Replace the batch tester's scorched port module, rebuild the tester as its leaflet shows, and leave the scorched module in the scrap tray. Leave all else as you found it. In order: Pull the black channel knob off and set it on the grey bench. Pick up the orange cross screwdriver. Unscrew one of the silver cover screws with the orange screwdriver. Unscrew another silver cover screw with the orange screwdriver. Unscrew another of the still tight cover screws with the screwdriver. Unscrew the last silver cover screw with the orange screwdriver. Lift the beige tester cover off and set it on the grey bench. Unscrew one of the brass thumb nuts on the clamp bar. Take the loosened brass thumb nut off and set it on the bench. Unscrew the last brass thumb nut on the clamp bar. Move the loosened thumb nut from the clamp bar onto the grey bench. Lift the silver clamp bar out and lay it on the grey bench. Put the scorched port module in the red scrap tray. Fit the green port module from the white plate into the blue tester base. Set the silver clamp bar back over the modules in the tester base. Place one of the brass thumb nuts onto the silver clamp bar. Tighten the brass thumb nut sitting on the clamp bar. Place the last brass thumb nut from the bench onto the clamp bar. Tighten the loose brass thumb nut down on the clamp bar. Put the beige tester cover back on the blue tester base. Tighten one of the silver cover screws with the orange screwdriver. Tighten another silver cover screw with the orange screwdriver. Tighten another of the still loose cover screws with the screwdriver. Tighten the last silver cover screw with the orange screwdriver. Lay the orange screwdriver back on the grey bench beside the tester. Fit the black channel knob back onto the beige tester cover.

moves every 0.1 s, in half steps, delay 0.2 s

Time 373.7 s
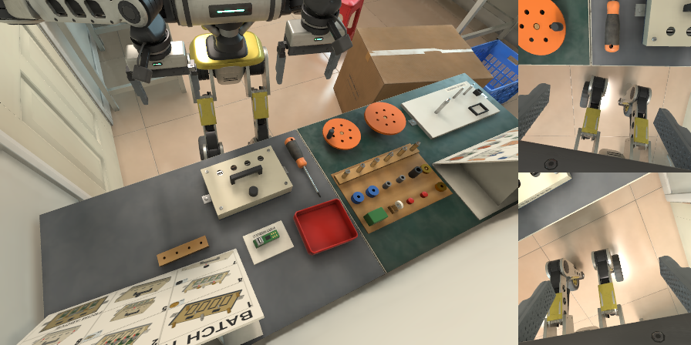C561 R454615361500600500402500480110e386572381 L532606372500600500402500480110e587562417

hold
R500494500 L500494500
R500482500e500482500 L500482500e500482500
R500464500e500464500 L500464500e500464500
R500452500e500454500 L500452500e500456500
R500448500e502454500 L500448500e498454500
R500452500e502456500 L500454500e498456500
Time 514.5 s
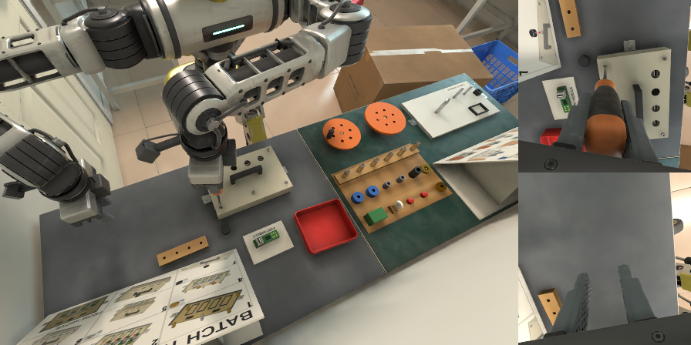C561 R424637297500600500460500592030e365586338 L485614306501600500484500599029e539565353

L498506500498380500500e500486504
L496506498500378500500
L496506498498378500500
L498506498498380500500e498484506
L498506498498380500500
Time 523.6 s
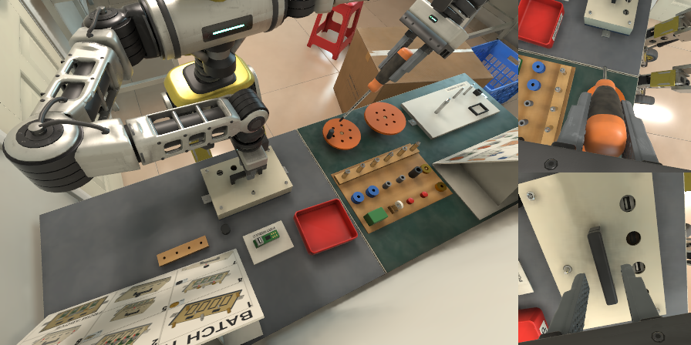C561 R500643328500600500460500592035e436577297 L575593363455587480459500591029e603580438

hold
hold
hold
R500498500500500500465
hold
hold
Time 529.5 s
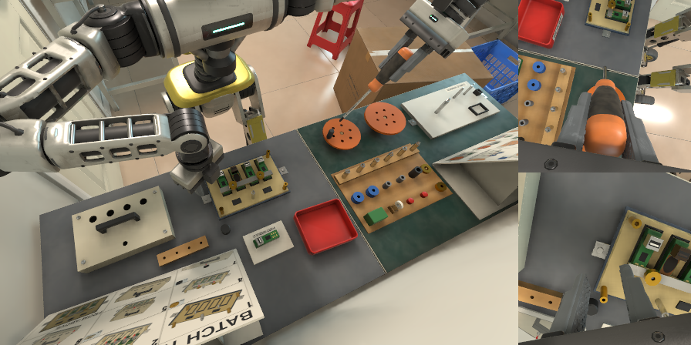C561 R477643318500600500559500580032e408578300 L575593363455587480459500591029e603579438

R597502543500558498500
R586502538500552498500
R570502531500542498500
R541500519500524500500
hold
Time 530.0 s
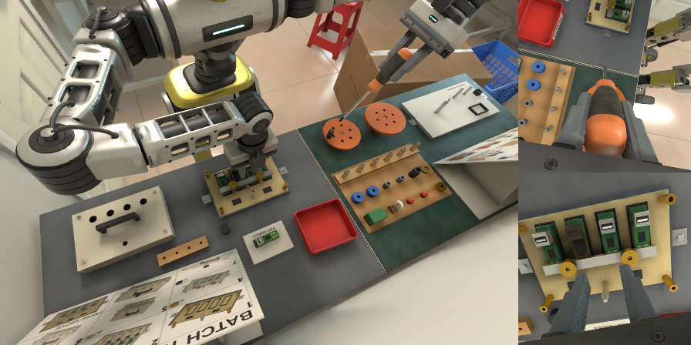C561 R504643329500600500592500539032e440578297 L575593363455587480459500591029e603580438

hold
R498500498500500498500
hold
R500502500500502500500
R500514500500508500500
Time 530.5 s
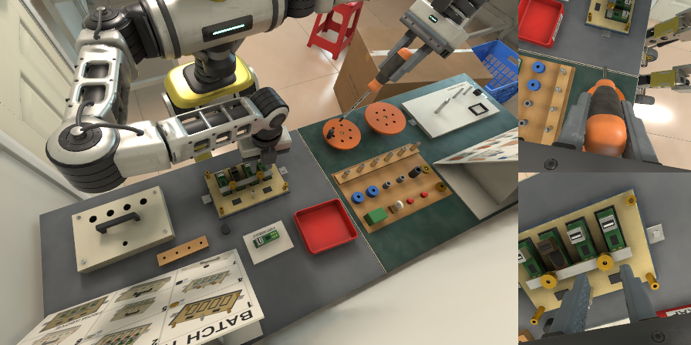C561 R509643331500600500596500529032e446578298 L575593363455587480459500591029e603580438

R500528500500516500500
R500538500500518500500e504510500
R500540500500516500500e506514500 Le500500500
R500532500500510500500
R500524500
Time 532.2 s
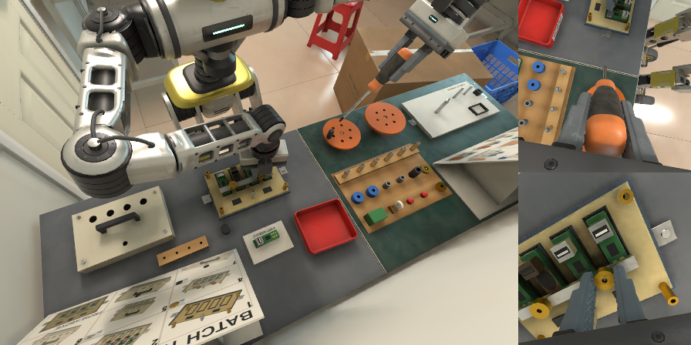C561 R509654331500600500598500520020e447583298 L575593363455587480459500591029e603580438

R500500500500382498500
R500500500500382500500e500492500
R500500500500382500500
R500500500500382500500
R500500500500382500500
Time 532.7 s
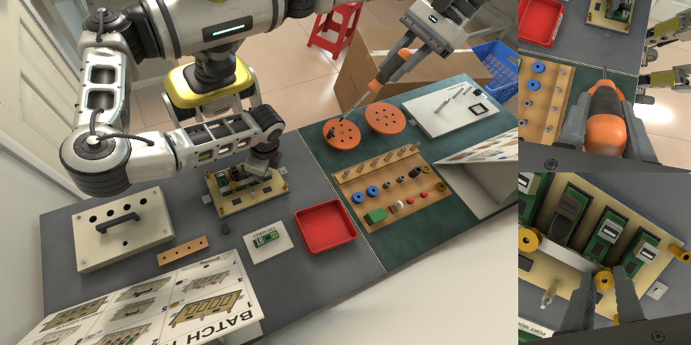C561 R509654331500600500528500596020e447582298 L575593364455587480459500591029e603580438

R500500500500382500500e502492500
R500500500500382500500
R500500500500382500500
R500500500500384500500
R500500500500384500500
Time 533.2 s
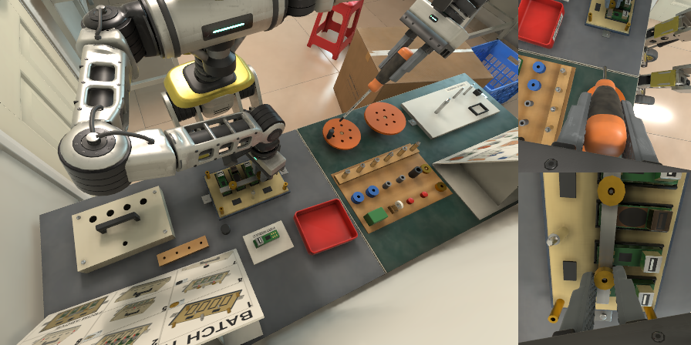C561 R509654331500600500427500568019e447581298 L575593363455587480459500591029e603579438

R500500500500382500500
R500500500500382500500
R500500500500382500500e504490502
R500500500500382500500
R500500500500382500500
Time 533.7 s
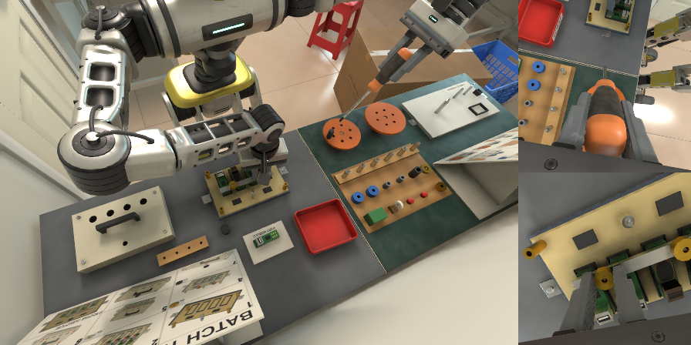C561 R509654331500600500406500466019e447581298 L575593363455587480459500591029e603579438

R500500500500382500500
R500500500500382500500
R500500500500382500500
R500500500500390500512e500492500
R500500500500432500500
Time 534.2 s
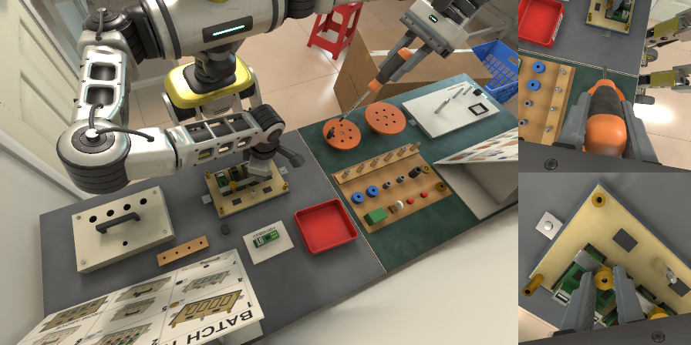C561 R509654331500600500489500401019e448580298 L575593363455587480459500591029e603580438

R500500500500484500500
R500500500500544500500
R500500500500594500500
R500500500500614500500
R500500500500618500500
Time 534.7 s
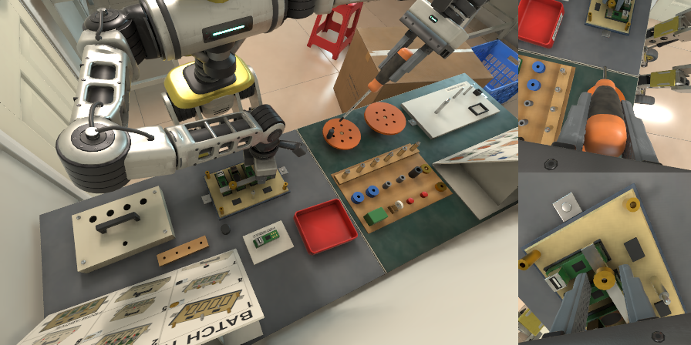C561 R509654331500600500506500400031e448579298 L575593363455587480459500591029e603580438

R500500500500618500500e500498500
R500500500500618500500
R500500500500618500500
R500500500500618500500
R500500498500618500500
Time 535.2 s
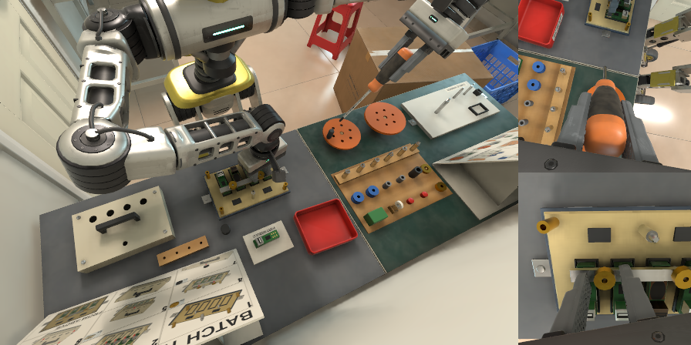C561 R509654331500600500413500450031e448580298 L575593363455587480459500591029e603580438

R500500500500618500500e500498500
R500500500500618500500
R500500500500618500500
R500500500500618500500
R500500500500618500500
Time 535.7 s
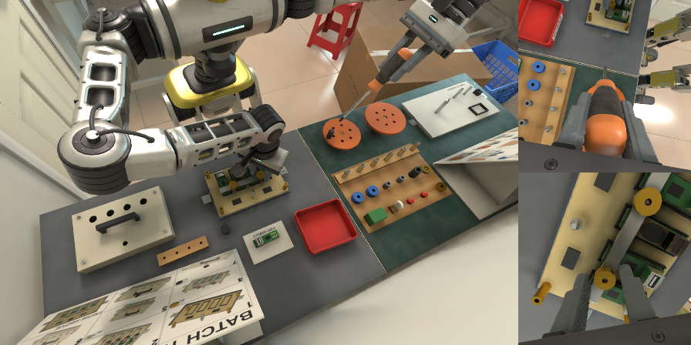C561 R509654331500600500417500555031e448580298 L575593363455587480459500591029e603580438

R500500500500618500500
R500500500500618500500e500500500
R500500500500618500500
R500500500500618500500
R500500500500618500500
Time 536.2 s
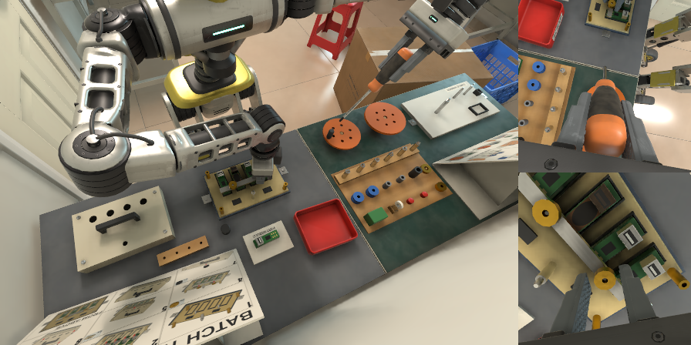C561 R509654331500600500512500599031e447582298 L575593363455587480459500591029e603580438

R500500500500618500500
R500500500500618502500e502498500
R500500500500616502500
R500500500500616500500
R500500500500618500500
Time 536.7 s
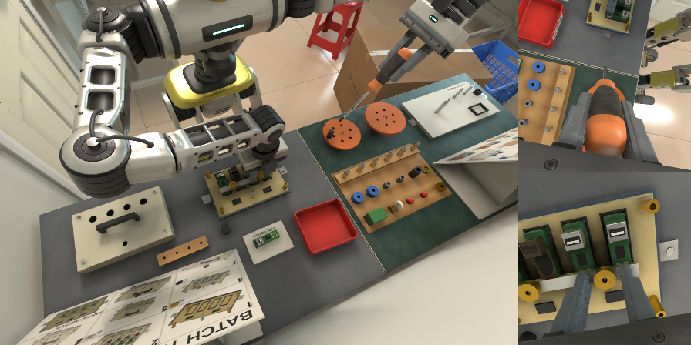C561 R509654331500600500594500533031e447583298 L575593363455587480459500591029e603580438

R500500500500618500500
R500500500500610500468
R500500500500568500500
R500500500500524502500
hold
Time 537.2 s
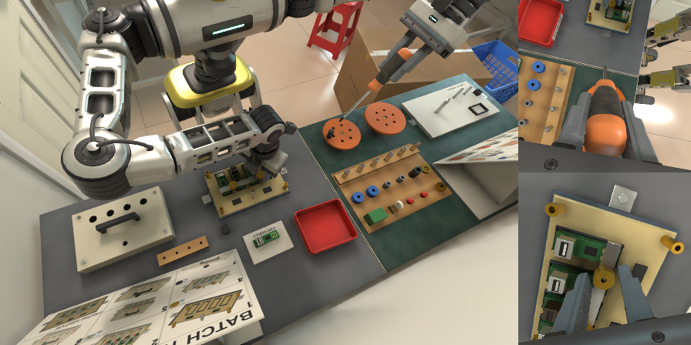C561 R509654331500600500577500436020e446585298 L575593363455587480459500591029e603579438

R500500500500492500500
R500500500500450500500e502490498
R500500500500406500500
R500500500500386500500
R500500500500384500500
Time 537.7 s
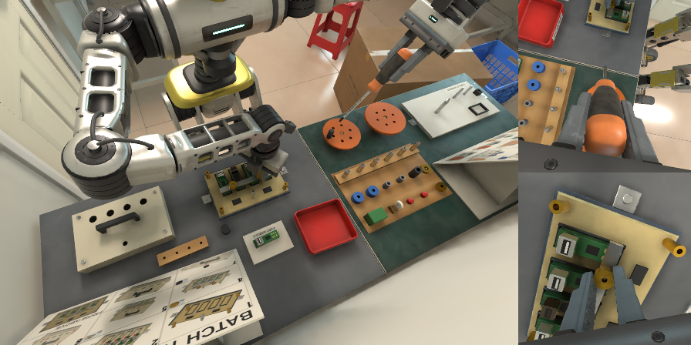C561 R509654331500600500588500453019e447584298 L575593363455587480459500591029e603580438

R500500500500382498500
R500500500500382498500e498492500
R500500500500382500500
R500500500500382500500
R500500500500382500500
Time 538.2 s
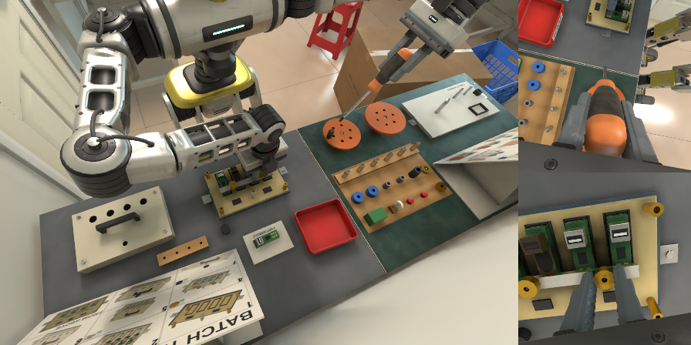C561 R509654331500600500582500558019e447583298 L575593363455587480459500591029e603580438

R500500500500382500500e500492500
R500500500500382500500
R500500500500382500500
R500500500500382500500
R500500498500382500500e500492500
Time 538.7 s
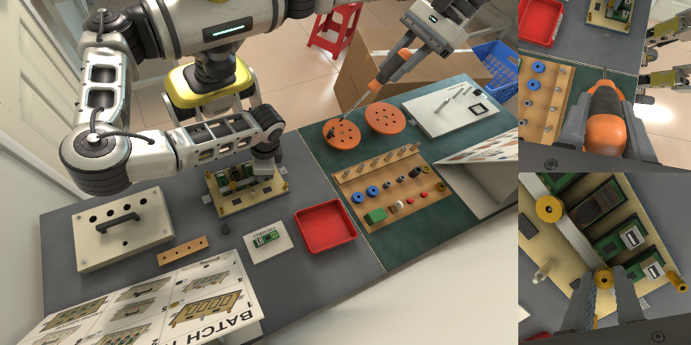C561 R509654331500600500485500599019e447582298 L575593363455587480459500591029e603580438

R500500498500382500500
R500500498500382500500
R500500498500382500500
R500500498500382500500
R500500498500384500500
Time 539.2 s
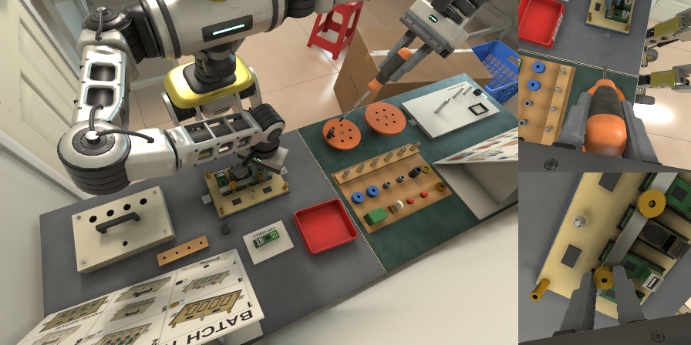C561 R509654331500600500405500530019e447581298 L575593363455587480459500591029e603580438

R500500498500384500500e500492500
R500500498500382500500
R500500498500382500500
R500500498500382500500
R502500498500382500500
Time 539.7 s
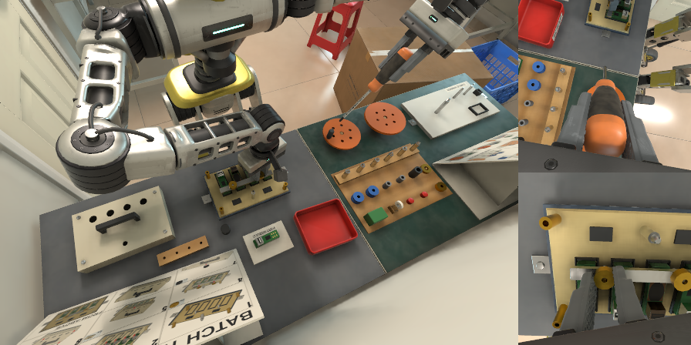C561 R509654331500600500430500429019e448580298 L575593364455587480459500591029e603579438

R502500498500382500500
R502500498500390500512e500492500
R502500500500430500500
hold
hold
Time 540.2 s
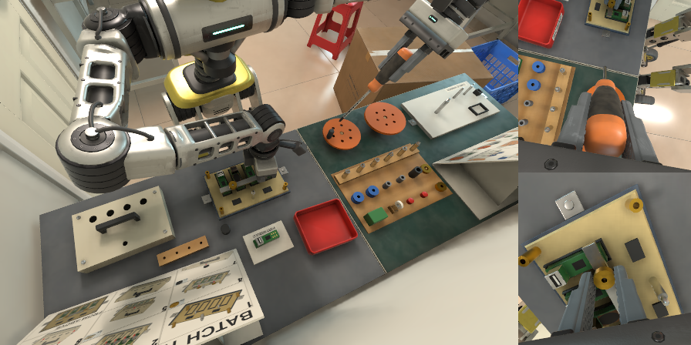C561 R509654331500600500526500403031e448579298 L575593364455587480459500591029e603580438

hold
R500500500
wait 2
R500500500500548500500
R500500500500598500500
R500500500500616500500
R498500500500618500500
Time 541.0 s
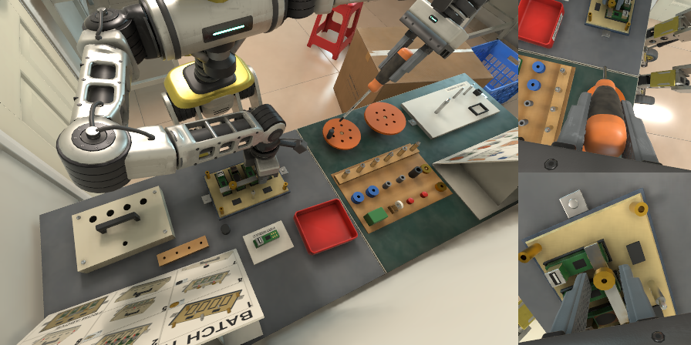C561 R509654331500600500516500401031e448579298 L575593363455587480459500591029e603580438

R498500500500618500500e498498500
R500500500500618500500
R502500500500618500500
R500500500500618500500
R500500500500618500500
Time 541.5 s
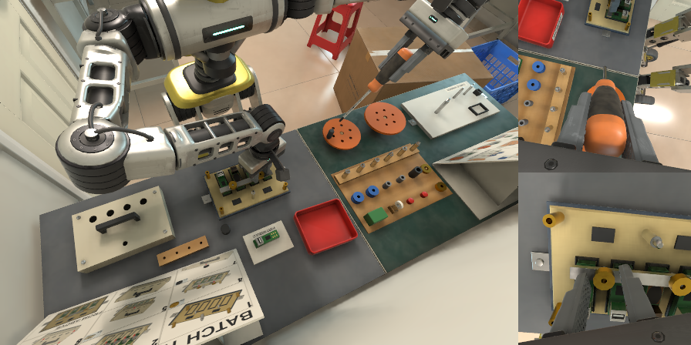C561 R509654331500600500419500441031e448580298 L575593363455587480459500591029e603580438

R500500500500618500500e500498500
R500500500500618500500
R500500500500618500500
R500500500500618500500
R500500500500618500500
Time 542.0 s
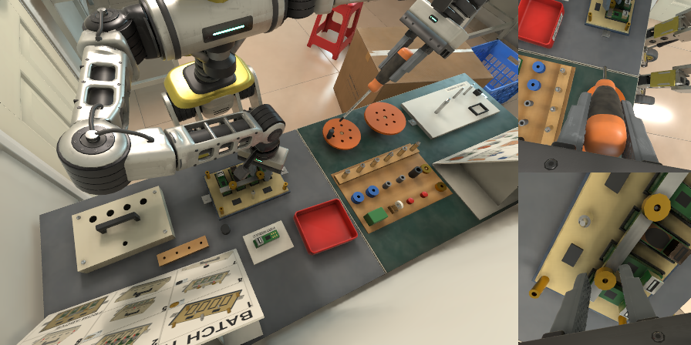C561 R509654331500600500411500546031e448580298 L575593363455587480459500591029e603580438

R500500500500618500500
R500500500500618500500e500500500
R500500500500618500500
R500500500500618500500
R500500500500618500500
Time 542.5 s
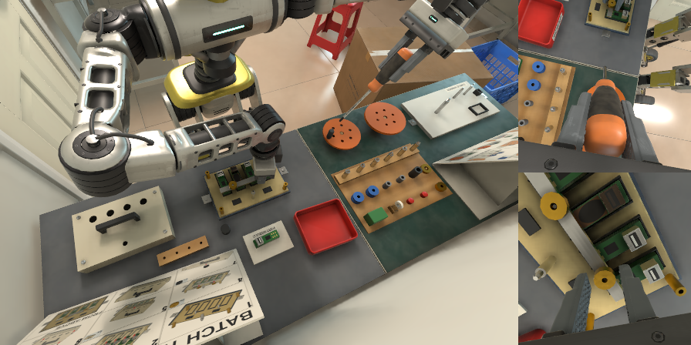C561 R509654331500600500501500600031e447582298 L575593363455587480459500591029e603580438

R500500500500618502500e502500500
R500500500500618502500
R500500500500616500500
R498500500500616500500
R498500500500618500500
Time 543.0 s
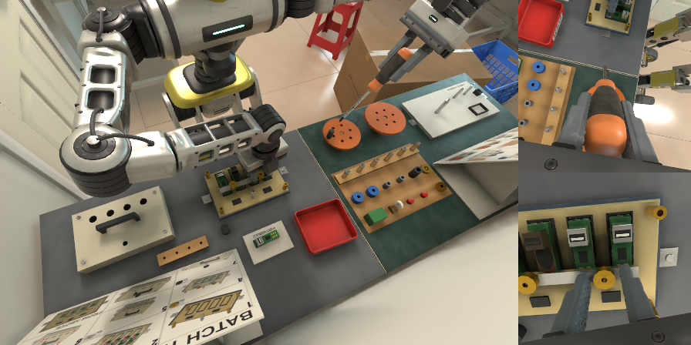C561 R509654331500600500590500543031e447582298 L575593363455587480459500591029e603580438

R500500500500618500500e504500502
R502500500500610500469
R502500500500570500500
hold
hold
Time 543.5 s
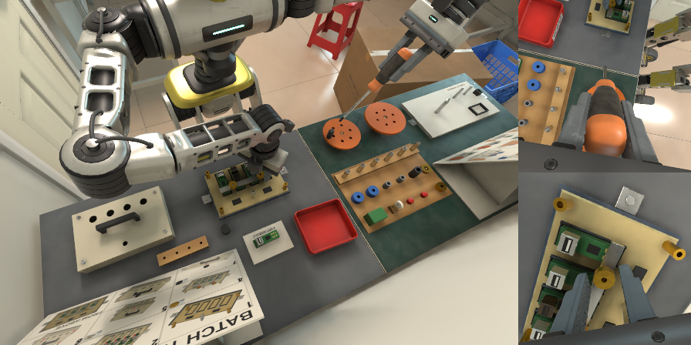C561 R509654331500600500581500441023e447584298 L575593363455587480459500591029e603580438

R500500500500492500500
R500500500500450500500
R500500500500406500500
R500500500500386500500
R500500500500382500500
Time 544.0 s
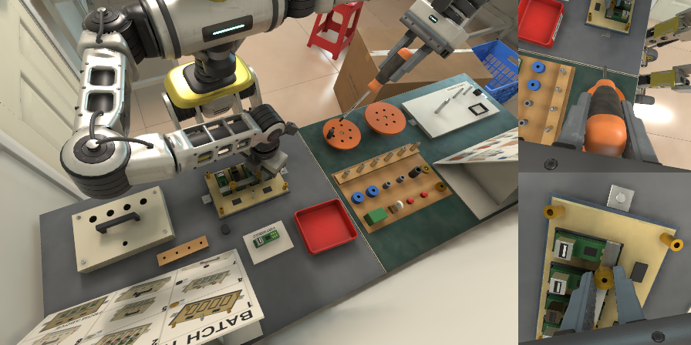C561 R509654331500600500583500445019e447584298 L575593363455587480459500591029e603580438

R500500500500382500500e502488500
R500500500500382500500
R500500500500382500500
R500500500500382500500
R500500500500382500500
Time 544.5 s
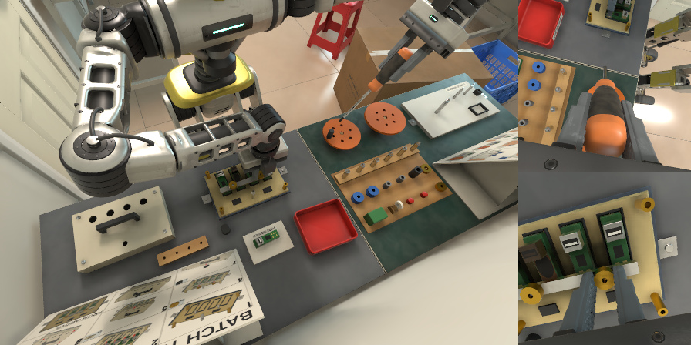C561 R509654331500600500588500548019e447582298 L575593363455587480459500591029e603579438

R500500500500382500500
R500500500500382500500
R500500500500382500500e500492500
R500500500500382500500
R500500500502382500500
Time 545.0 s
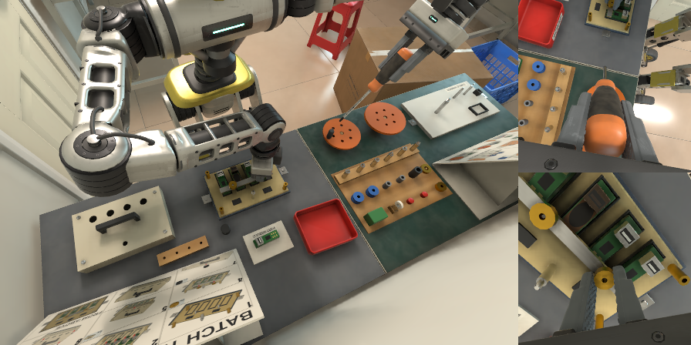C561 R509654331500600500496500600019e447582298 L575593363455587480459500591029e603579438

R500500500502382500500
R500500500500382500500e500494500
R500500498500382500500
R500500498500382500500
R500500498500382500500
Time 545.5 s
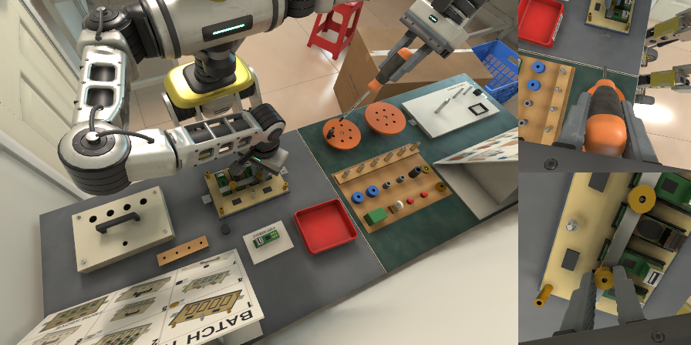C561 R509654331500600500409500541019e448580298 L575593363455587480459500591029e603580438

R500500500500382500500
R500500500500384500500e500492500
R500500500500382500500
R500500500500382500500
R500500500500382500500
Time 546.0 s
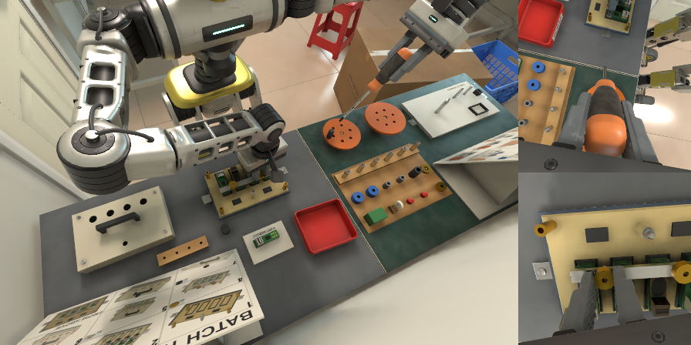C561 R509654331500600500422500437019e448580298 L575593363455587480459500591029e603580438

R500500500500382500500
R500500500500390500512
R500500500500432500500e500494500
R500500500500476500500
hold
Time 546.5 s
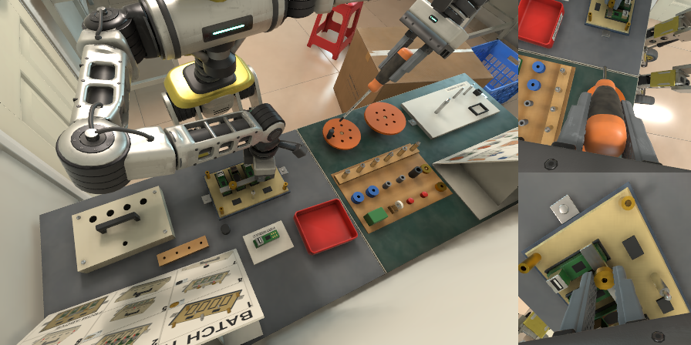C561 R509653331500600500520500402028e448580298 L575593363455587480459500591029e603580438

hold
hold
R500500500500548500500
R500500500500598500500
R500500500500616500500
R500500500500618500500e500498500
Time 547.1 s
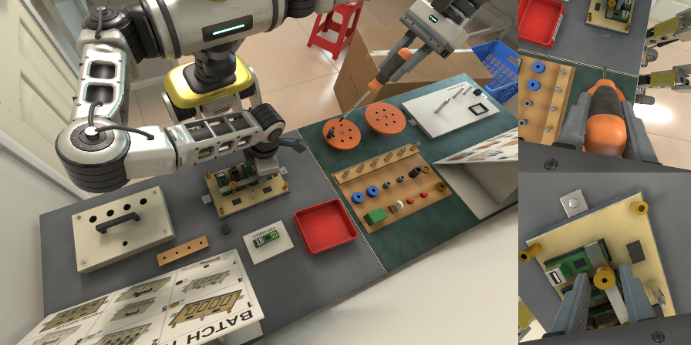C561 R509653331500600500517500401031e448579298 L575593363455587480459500591029e603580438

R500500498500618500500
R500500500500618500500
R500500500500618500500
R500500500500618500500
R500500500500618500500e500498500
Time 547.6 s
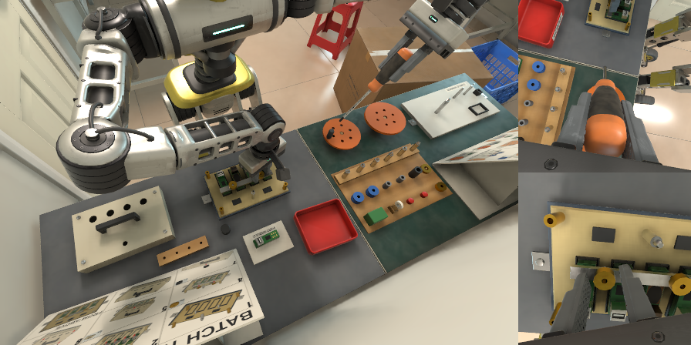C561 R509654331500600500419500441031e448580298 L575593363455587480459500591029e603580438

R500500500500618500500
R500500500500618500500
R500500500500618500500
R500500500500618500500
R500500500500618500500e500498500
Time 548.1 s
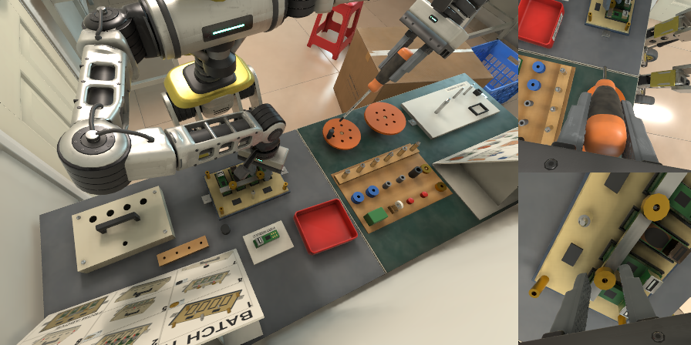C561 R509654331500600500411500546031e448580298 L575593363455587480459500591029e603580438

R500500500500618500500
R500500500498618500500
R500500500500618500500
R500500500500618500500
R500500500500618500500e500498500
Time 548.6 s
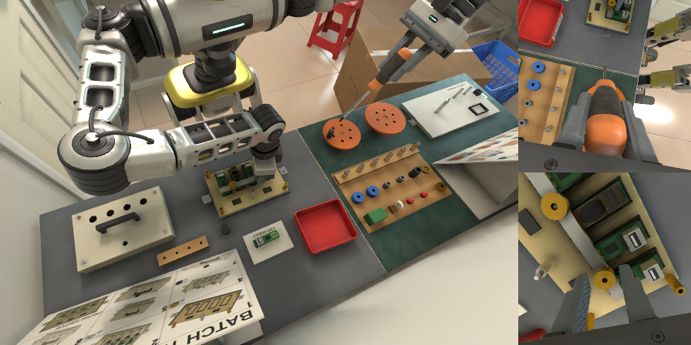C561 R509654331500600500501500600031e447581298 L575593363455587480459500591029e603579438

R500500500500618500500
R500500500500618500500
R500500500500618502500
R500500500500616502500
R500500500500616500500
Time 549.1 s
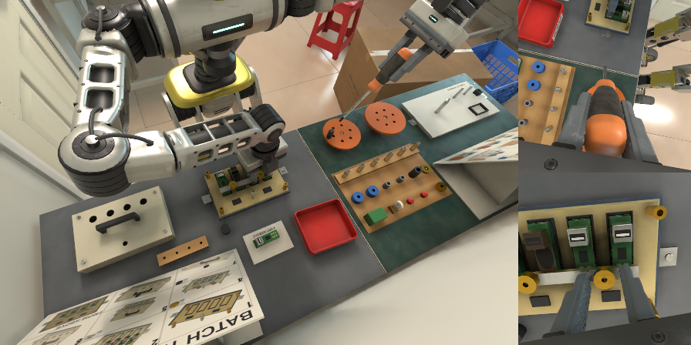C561 R509654331500600500590500543031e447582298 L575593363455587480459500591029e603579438

R500500500500618500500e498502498
R500500500500610500469
R500500500500568500500
R500500500500526500500
hold
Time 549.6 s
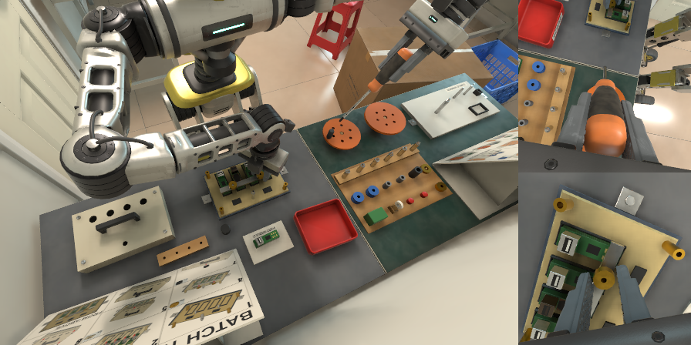C561 R509653331500600500581500441019e447584298 L575593363455587480459500591029e603579438

R500500500500492500500
R500500500500450500500
R500500500500406500500
R500500500500386500500e504490500 Le500502500
R500500500500382500500
